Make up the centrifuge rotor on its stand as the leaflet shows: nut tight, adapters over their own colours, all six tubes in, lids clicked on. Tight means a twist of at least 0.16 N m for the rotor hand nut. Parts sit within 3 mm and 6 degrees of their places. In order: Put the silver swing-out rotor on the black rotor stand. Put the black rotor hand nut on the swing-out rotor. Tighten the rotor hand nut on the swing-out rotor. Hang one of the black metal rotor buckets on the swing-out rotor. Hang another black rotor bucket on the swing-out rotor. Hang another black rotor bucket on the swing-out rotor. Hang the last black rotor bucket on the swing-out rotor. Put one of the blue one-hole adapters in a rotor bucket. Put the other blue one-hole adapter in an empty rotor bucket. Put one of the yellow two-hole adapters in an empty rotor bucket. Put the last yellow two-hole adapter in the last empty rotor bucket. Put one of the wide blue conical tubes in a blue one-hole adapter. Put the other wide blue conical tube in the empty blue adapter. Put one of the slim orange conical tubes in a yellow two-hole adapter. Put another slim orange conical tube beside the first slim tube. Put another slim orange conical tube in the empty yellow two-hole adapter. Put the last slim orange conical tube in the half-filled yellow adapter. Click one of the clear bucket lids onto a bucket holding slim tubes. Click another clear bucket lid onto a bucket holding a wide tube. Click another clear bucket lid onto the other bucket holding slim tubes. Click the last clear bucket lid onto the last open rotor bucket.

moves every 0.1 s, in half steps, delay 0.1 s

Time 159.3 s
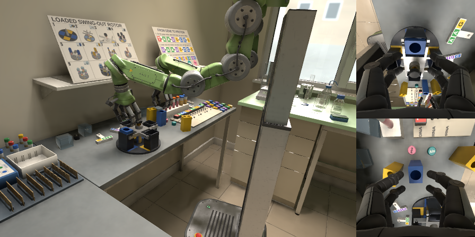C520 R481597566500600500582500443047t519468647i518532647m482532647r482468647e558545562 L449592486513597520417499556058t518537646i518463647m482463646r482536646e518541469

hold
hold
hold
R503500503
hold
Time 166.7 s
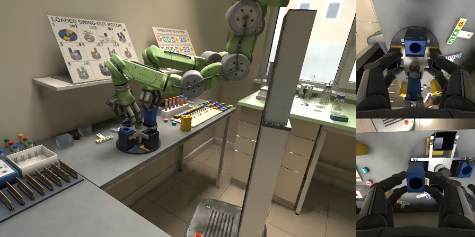C520 R471585516500600500443500418032t519476646i518525646m482525646r482476646e543526543 L449592486513597521417499556058t518537646i518463647m482463646r482536646e518541469

R502524501
R504544501
R503556503
R504556501
R504546501
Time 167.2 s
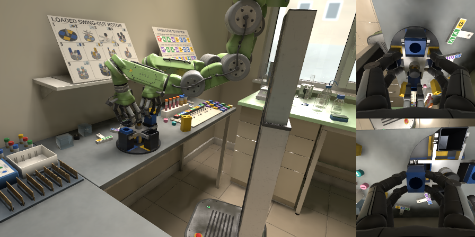C520 R471597516500600500443500418032t519476646i518525646m482525646r482476646e543531543 L449592486513597520417499556058t518537646i518463647m482463646r482536646e518541469

R504534501
R504522501
hold
R504500501
hold
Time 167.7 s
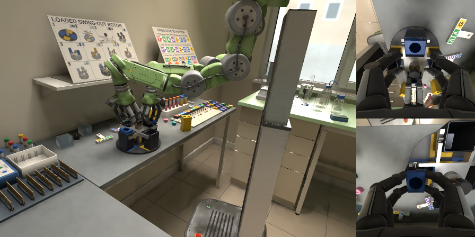C520 R471603516500600500443500418032t519476646i518525646m482525646r482476646e543533543 L449592486513597521417499556058t518537646i518463647m482463646r482536646e518541469

hold
Rt500516494i500475491m500475491r500524491 L504496489500496500500
Rt500506498i500491498m500491498r500509498 L507492471500492500500
Rt500499500i500501500m500501500r500499500 L512488442500484500500
Rt500499500m500501500r500499500 L514484420500478500500
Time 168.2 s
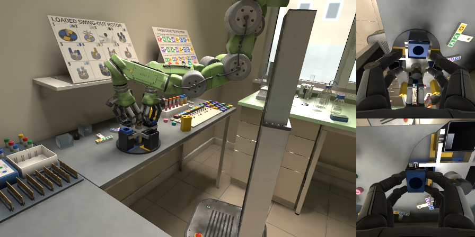C520 R471603516500600500443500418035t519475646i518526646m482526647r482475646e543533543 L450590479511597521414499551058t518537646i518463647m482463646r482536646e520541467

Rt500498500i500502500m500501500r500499500 L517484408500472500500
R502496501t500498500i500502500m500501500r500498500 L518484404500466500500
R502484501t500494500i500505500m500505500r500494500e496500499 L518482404498464499500
R502468505t500489500i500511500m500512500r500488500e499496502 L519482402498464499500
R501454520503502503500t500488500i500511500m500512500r500488500e504494506 L518482404498466499500
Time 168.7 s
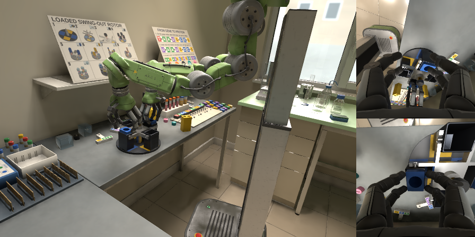C520 R471599516500600500443500418047t519468646i518532646m482531647r482469646e544532543 L454586453504597524402499522058t518537646i518463647m482463646r482536646e525539458

R500450539504506506500 L517482406498468499500
R498468566507512509500 L516484416497474501500
R495490590511516511500 L512486432499480502500
R492502602512518513500 L510490452500486500500
R492504604512518513500 L506494472498492499500
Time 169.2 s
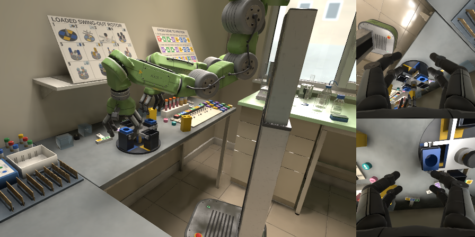C520 R469593535491599507434500425063t519460646i518539646m482540647r482460646e549534550 L457583432499597525400499500058t518537646i518463647m482463646r482536646e525537451

R492506604514518514500 L504496489
R492506602516518515500
R493506600515518512500
R493506600515518512500
R495504590513514511500
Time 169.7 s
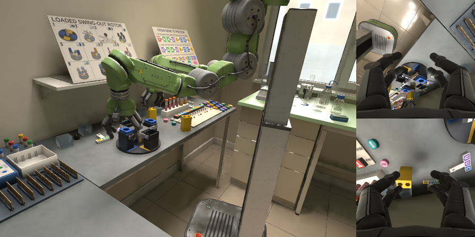C520 R466595563482596522423500437063t519460646i518540646m482540647r482460646e554539557 L457583430499597524400499499058t518537646i518463647m482463646r482536646e525537451

R496504576510510508500 L502498501
R497502552507506505500
R498500532506504502500
R500498515
hold
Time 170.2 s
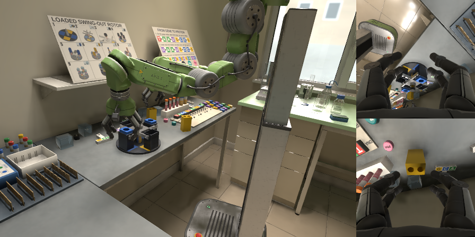C520 R465595576480594528419501441063t519460646i518540646m482540647r482460646e555540559 L457583430499597524400499499058t518537646i518463647m482463646r482536646e525537451

R504498501499500502500
hold
R502500501
hold
hold
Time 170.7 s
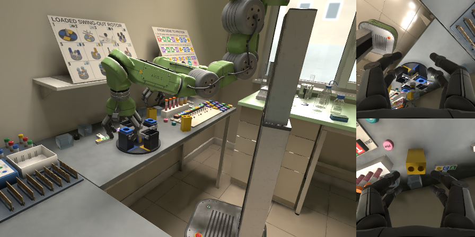C520 R465596576480594528419500441063t519460646i518540646m482540647r482460646e555540559 L457583430499597524400499499058t518537646i518463647m482463646r482536646e525537451

hold
hold
R504498501
hold
hold
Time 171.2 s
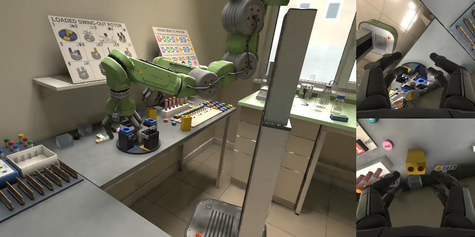C520 R465595576480594528419500441063t519460646i518540646m482540647r482460646e555540559 L457583430499597524400499499058t518537646i518463647m482463646r482536646e525537451

hold
hold
R499510502
R498522506500498500500
R496534509
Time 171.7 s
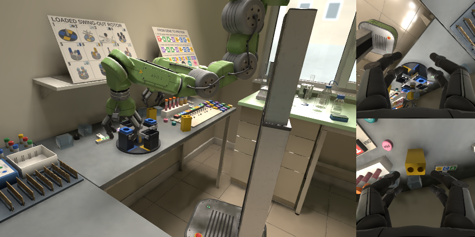C520 R464598576480594528419500441063t519460646i518540646m482540647r482460646e554541560 L457583430499597524400499499058t518537646i518463647m482463646r482536646e525537451

R493540512
R494534510
R497520507
R501508503
hold
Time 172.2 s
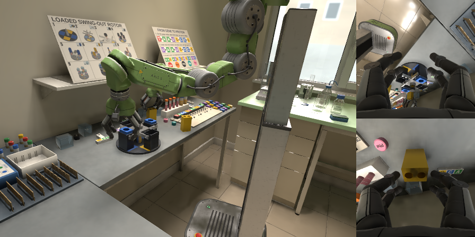C520 R463605578480594528420500441063t519460646i518540646m482540647r482460646e553542560 L457583430499597524400499499058t518537646i518463647m482463646r482536646e525537451

hold
hold
hold
hold
hold
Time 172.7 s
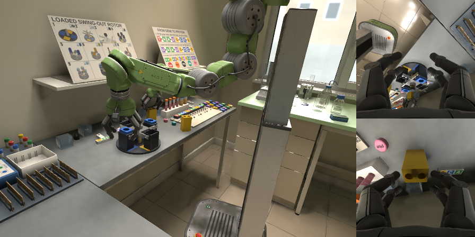C520 R463605578480594528420500440063t519460646i518540646m482540647r482460646e553542560 L457583430499597524400499499058t518537646i518463647m482463646r482536646e525537451

hold
hold
hold
hold
Rt500501500i500499500m500499500r500501500
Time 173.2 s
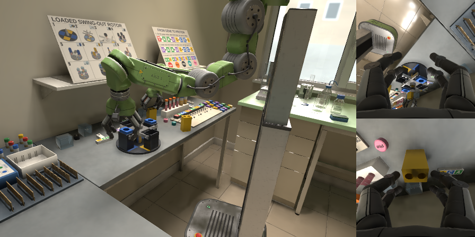C520 R463605578480594528420500440063t519460646i518540646m482540647r482460646e553542560 L457583430499597524400499499058t518537646i518463647m482463646r482536646e525537451

Rt500506500i500495500m500494500r500505500
Rt500510500m500490500
Rt500505500i500495500m500495500r500505500
Rt500505500i500495500m500495500r500505500
Ri500495500m500497500r500505500
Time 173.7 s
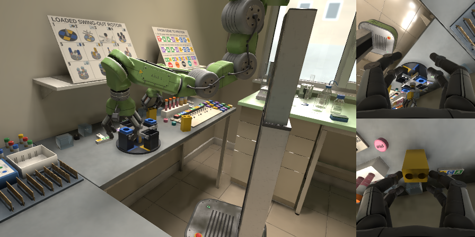C520 R463605578480594528420500440050t519467646i518534647m482533647r482466646e553542560 L457583430499597524400499499058t518537646i518463647m482463646r482536646e525537451

Rt500501500i500498500r500502500
Rt500510498i500486497m500485497r500514497
Rt500519494i500474492m500474491r500525492
Rt500522493i500469489m500472489r500528490
Rt500516495i500476493m500488495r500512496
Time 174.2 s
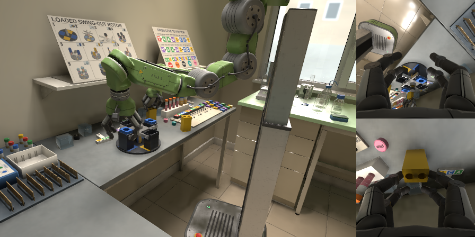C520 R463605578480594528420500440045t519470646i518531646m482509640r482489640e553542560 L457583430499597524400499499058t518537646i518463647m482463646r482536646e525537451

Rt500515497i500479495m500502502r500499502
Rt500511498i500484497m500510506r500490505
Rt500509499i500488498m500511505r500488505
Rt500507499i500490499m500510504r500489504
R504488501t500506499i500491499m500508502r500492502
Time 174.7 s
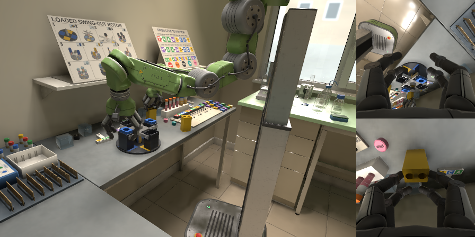C520 R463605578480594528420500440046t519470647i518532647m482517644r482481645e553542560 L457583430499597524400499499058t518537646i518463647m482463646r482536646e525537451

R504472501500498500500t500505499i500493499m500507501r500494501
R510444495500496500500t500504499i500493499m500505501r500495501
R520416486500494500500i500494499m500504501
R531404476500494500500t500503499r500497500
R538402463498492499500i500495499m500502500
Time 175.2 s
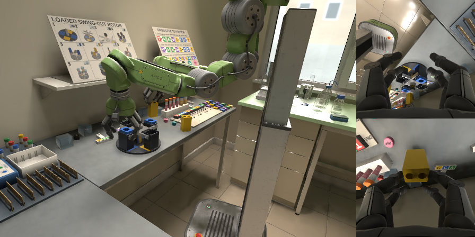C520 R466589575478594527422500437047t519469647i518533647m482524646r482474646e557539559 L457583430499597524400499499058t518537646i518463647m482463646r482536646e525537451

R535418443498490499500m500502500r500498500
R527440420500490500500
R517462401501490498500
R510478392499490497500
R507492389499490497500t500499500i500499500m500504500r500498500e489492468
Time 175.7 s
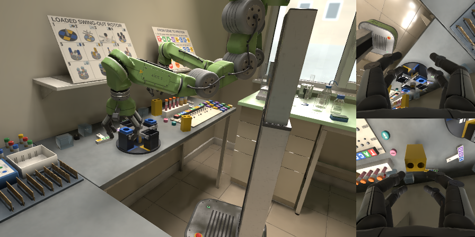C520 R472575553476594525428500430040t519472646i518529646m482526646r482472646e560535553 L457583430499597524400499499058t518537646i518463647m482463646r482536646e525537451

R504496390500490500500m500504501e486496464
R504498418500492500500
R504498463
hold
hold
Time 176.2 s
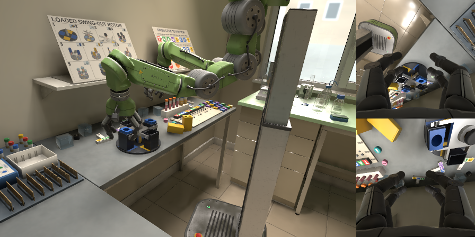C520 R472575535475594524432501427042t519470646i518529646m482530647r482471646e558534548 L457583430499597524400499499058t518537646i518463647m482463646r482536646e525537451

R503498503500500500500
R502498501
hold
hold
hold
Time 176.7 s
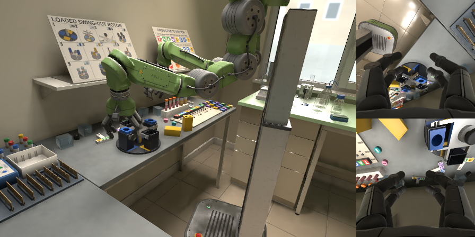C520 R472575535475594524432501427043t519470646i518529646m482530647r482471646e558534548 L457583430499597524400499499058t518537646i518463647m482463646r482536646e525537451

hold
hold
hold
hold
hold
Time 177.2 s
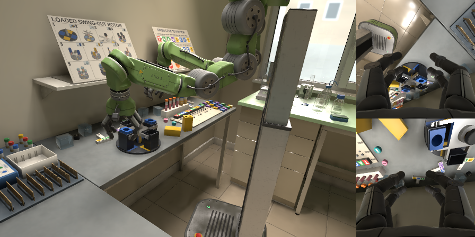C520 R472575536475594524432501427043t519470646i518529646m482530647r482471646e558534548 L457583430499597524400499499058t518537646i518463647m482463646r482536646e525537451

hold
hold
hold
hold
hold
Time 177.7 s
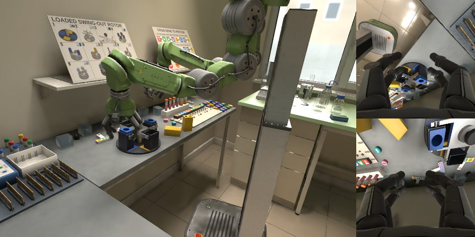C520 R472575536475594524432501427043t519470646i518529646m482530647r482471646e558534548 L457583430499597524400499499058t518537646i518463647m482463646r482536646e525537451

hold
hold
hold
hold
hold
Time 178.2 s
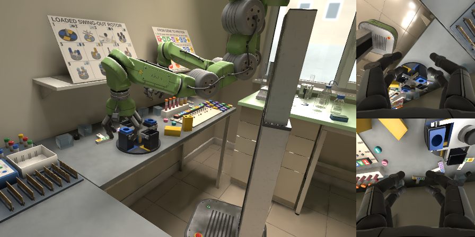C520 R472575536475594524432501427043t519470646i518529646m482530647r482471646e558534548 L457583430499597524400499499058t518537646i518463647m482463646r482536646e525537451

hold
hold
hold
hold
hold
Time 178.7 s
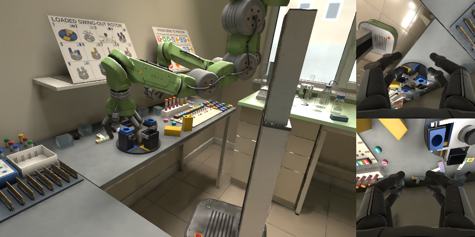C520 R472575536475594524432501427043t519470646i518529646m482530647r482471646e558534548 L457583430499597524400499499058t518537646i518463647m482463646r482536646e525537451

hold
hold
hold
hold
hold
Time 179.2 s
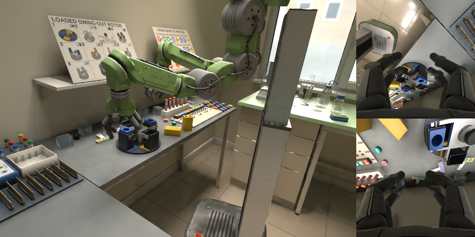C520 R472575536475594524432501427043t519470646i518529646m482530647r482471646e558534548 L457583430499597524400499499058t518537646i518463647m482463646r482536646e525537451

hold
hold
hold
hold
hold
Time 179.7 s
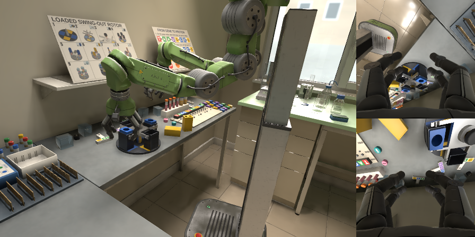C520 R472575536475594524432501427043t519470646i518529646m482530647r482471646e558534548 L457583430499597524400499499058t518537646i518463647m482463646r482536646e525537451

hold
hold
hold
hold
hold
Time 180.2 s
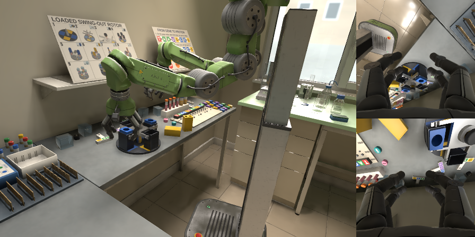C520 R472575536475594524432501427043t519470646i518529646m482530647r482471646e558534548 L457583430499597524400499499058t518537646i518463647m482463646r482536646e525537451

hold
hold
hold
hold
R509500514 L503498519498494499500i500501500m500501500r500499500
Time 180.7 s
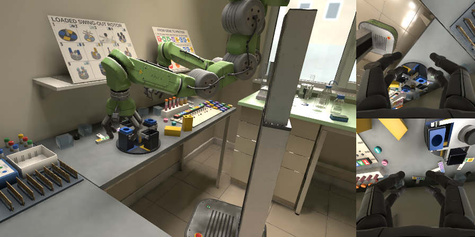C520 R472575536475594524432501427043t519470646i518529646m482530647r482471646e558534548 L457583430499597524400499499058t518537646i518463647m482463646r482536646e525537451

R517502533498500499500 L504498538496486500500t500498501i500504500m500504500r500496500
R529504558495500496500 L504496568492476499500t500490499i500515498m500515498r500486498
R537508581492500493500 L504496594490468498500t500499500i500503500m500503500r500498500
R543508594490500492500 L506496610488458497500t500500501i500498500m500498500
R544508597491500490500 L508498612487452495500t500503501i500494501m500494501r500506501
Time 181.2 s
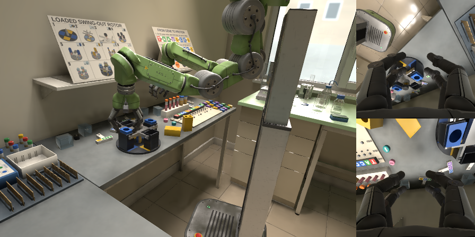C520 R480576552479596519432500426043t519470646i518529646m482530647r482471646e566536555 L458582450495599515404499473048t518533646i518469646m482469646r482531646e533539461

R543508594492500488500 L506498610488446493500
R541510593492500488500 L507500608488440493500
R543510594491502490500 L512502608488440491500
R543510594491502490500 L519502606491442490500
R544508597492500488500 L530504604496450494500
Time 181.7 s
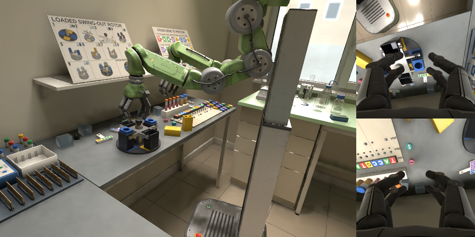C520 R491579577489599510432499427043t519470646i518529646m482530647r482471646e573536562 L460583479498600501430499428052t518534647i518466647m482466647r482534647e537536469

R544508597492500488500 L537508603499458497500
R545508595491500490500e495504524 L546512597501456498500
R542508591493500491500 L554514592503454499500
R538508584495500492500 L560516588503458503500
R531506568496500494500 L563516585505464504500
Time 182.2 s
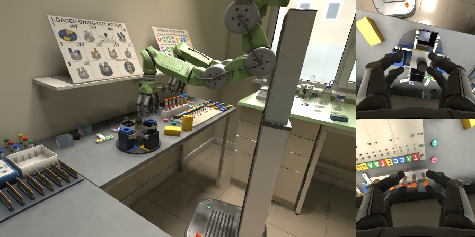C520 R503582602498600501432499426043t519470646i518529646m482530647r482471646e572536569 L473586505498600499464498407052t518534647i518466647m482466647r482534647e543534473

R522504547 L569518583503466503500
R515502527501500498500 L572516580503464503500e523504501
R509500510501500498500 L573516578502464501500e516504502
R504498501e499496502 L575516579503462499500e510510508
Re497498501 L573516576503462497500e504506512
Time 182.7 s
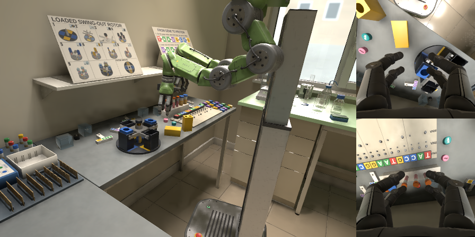C520 R506582609500600500432500426043t519470646i518529646m482530647r482471646e571536571 L492591527496600499497499400052t518534647i518466647m482466647r482534647e549535474

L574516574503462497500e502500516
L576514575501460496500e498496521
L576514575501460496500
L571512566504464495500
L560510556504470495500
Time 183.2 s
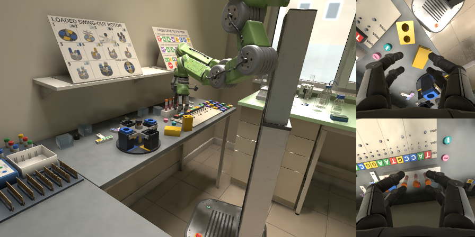C520 R506583609500600500432500426043t519470646i518529646m482530647r482471646e571536571 L512595547498600498532499405052t518534647i518466647m482466647r482534647e550534480

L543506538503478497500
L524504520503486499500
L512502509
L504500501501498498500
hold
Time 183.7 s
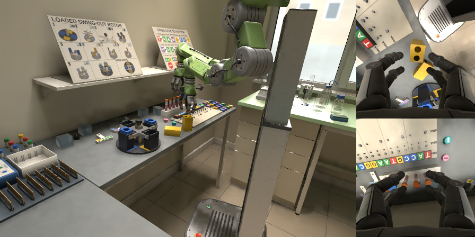C520 R506583609500600500432500427043t519470646i518529646m482530647r482471646e571536571 L518596553500600500543500410052t518534647i518466647m482466647r482534647e550533482

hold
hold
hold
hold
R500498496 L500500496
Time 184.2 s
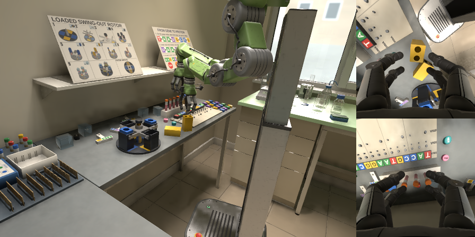C520 R506583609500600500432500427043t519470646i518529646m482530647r482471646e571536571 L518596553500600500543500410052t518534647i518466647m482466647r482534647e550533483

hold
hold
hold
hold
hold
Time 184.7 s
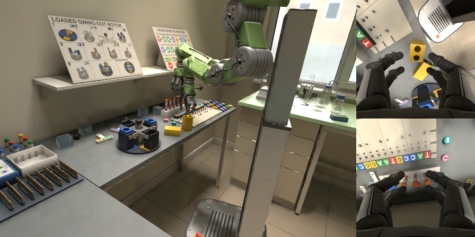C520 R506582609500600500432500427043t519470646i518529646m482530647r482471646e571536571 L518596553500600500543500410052t518534647i518466647m482466647r482534647e550533482

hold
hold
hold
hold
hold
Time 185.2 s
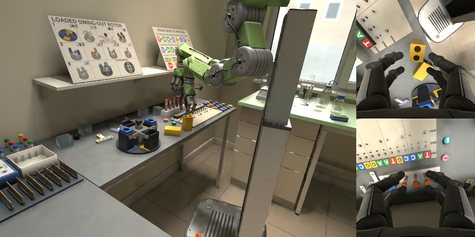C520 R506582609500600500432500427043t519470646i518529646m482530647r482471646e571536571 L518596553500600500543500410052t518534647i518466647m482466647r482534647e550533482

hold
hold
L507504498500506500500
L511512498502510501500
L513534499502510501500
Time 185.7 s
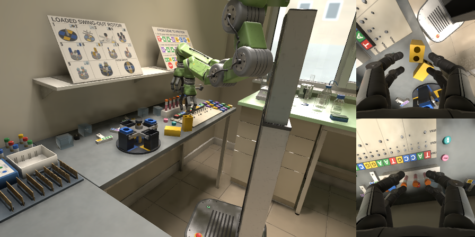C520 R506583609500600500432500427043t519470646i518529646m482530647r482471646e571536571 L519597553500600500540500408052t518534647i518466647m482466647r482534647e550534482

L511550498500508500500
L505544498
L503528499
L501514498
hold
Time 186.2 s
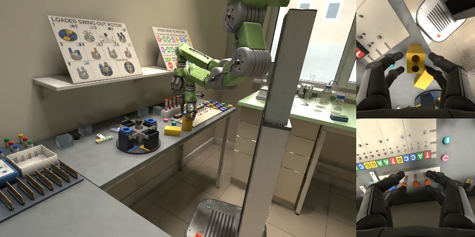C520 R506583609500600500432500427043t519470646i518529646m482530647r482471646e571536571 L520607553500600500536500407052t518534647i518466647m482466647r482534647e550537482

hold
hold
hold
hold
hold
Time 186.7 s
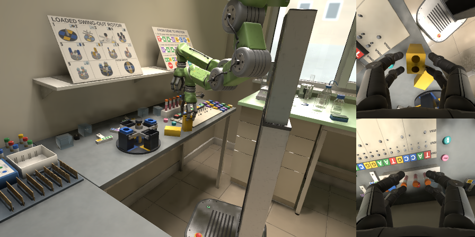C520 R506582609500600500432500427043t519470646i518529646m482530647r482471646e571536571 L520607553500600500537500407052t518534647i518466647m482466647r482534647e550537482

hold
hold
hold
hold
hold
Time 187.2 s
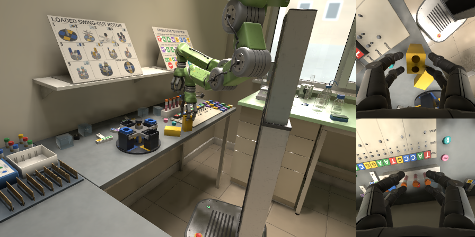C520 R506582609500600500432500427043t519470646i518529646m482530647r482471646e571536571 L520607553500600500537500407052t518534647i518466647m482466647r482534647e550537482

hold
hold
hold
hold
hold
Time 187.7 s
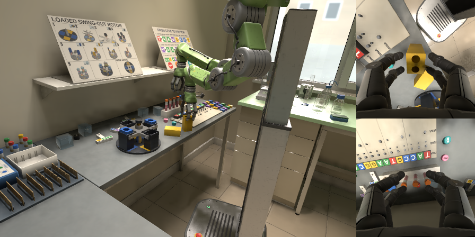C520 R506582609500600500432500427043t519470646i518529646m482530647r482471646e571536571 L520607553500600500537500407052t518534647i518466647m482466647r482534647e550537482

hold
hold
hold
hold
hold
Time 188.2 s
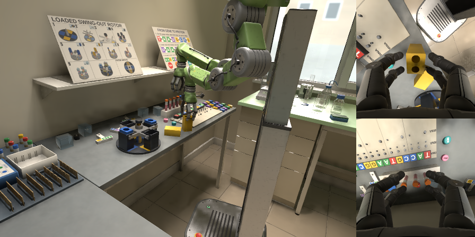C520 R506582609500600500432500427043t519470646i518529646m482530647r482471646e571536571 L520607553500600500537500407052t518534647i518466647m482466647r482534647e550537482

hold
Lt500495500i500505500m500504500r500496500
Lt500489500i500510500m500510500r500490500
Lt500497499i500504499m500504499r500496499
Lt500490498i500514497m500515497r500486497
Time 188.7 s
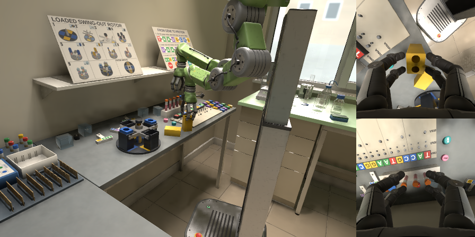C520 R506582609500600500432500427043t519470646i518529646m482530647r482471646e571536571 L520607553500600500537500407038t518527647i518473647m482473647r482528646e550537482

Lt500496500i500504500m500503500r500497500
Lt500500501i500500501m500500501r500500501
Lt500492498i500512497m500512497r500488497
Lt500483493i500526490m500525490r500475491
Lt500478490i500533485m500533485r500468486
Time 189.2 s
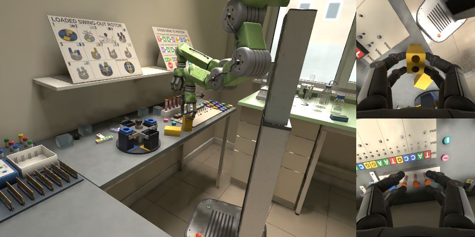C520 R506582609500600500432500427043t519470646i518529646m482530647r482471646e571536571 L520607553500600500537500407034t518525646i518475646m482475646r482525646e550537482

Lt500479491m500531487
L503498499i500531487r500470487
hold
hold
hold
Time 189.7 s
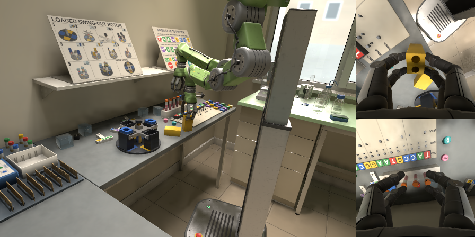C520 R506582609500600500432500427043t519470646i518529646m482530647r482471646e571536571 L520607553500600500537500407033t518524646i518476646m482476646r482524646e550537482

hold
hold
L501492498
L501476498502498501500
L498454495500496500500
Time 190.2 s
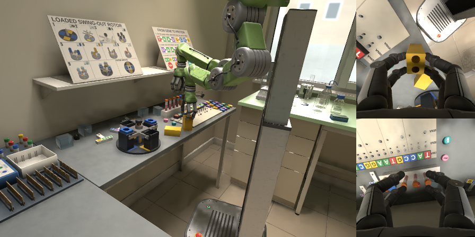C520 R506583609500600500432500427043t519470646i518529646m482530647r482471646e571536571 L520605553500600500537500407033t518524646i518476646m482476646r482524646e550537481

L488426491500492500500
L472410485500488500500e494478498
Re500500500 L451414472500486500500e489494500
L432432460500484500500e484494502
Re500496500 L415450454498482499500e479494505
